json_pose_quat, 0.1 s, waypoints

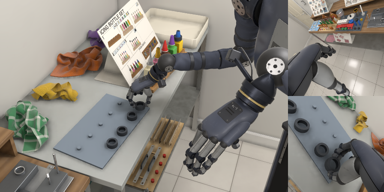R 364 -447 46, 0 0 -100, 89 -46 0, 35, tips 15 21 124, 24 72 125, 6 71 125, -10 40 62, -21 39 56. L 498 202 437, 0 0 -100, -100 0 0, 96, tips 15 12 123, 21 -106 124, 4 -106 125, -13 -107 122, -28 -104 102. Camera 856 610 997, -34 -71 -62, -90 44 0
{"right": {"position": [0.364, -0.447, 0.046], "rotation": [0.002, 0.856, 0.517, 0.000], "gripper": 0.035, "thumb": [0.015, 0.021, 0.124], "index": [0.024, 0.072, 0.125], "middle": [0.006, 0.071, 0.125], "ring": [-0.010, 0.040, 0.062], "little": [-0.021, 0.039, 0.056]}, "left": {"position": [0.498, 0.202, 0.437], "rotation": [0.000, 0.707, -0.707, 0.000], "gripper": 0.096, "thumb": [0.015, 0.012, 0.123], "index": [0.021, -0.106, 0.124], "middle": [0.004, -0.106, 0.125], "ring": [-0.013, -0.107, 0.122], "little": [-0.028, -0.104, 0.102]}}

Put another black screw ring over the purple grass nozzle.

{"right": {"position": [0.357, -0.455, 0.093], "rotation": [0.001, 0.856, 0.517, -0.004], "gripper": 0.021, "thumb": [0.016, 0.034, 0.122], "index": [0.023, 0.064, 0.123], "middle": [0.006, 0.062, 0.123], "ring": [-0.009, 0.040, 0.059], "little": [-0.020, 0.039, 0.054]}, "left": {"position": [0.498, 0.201, 0.437]}}
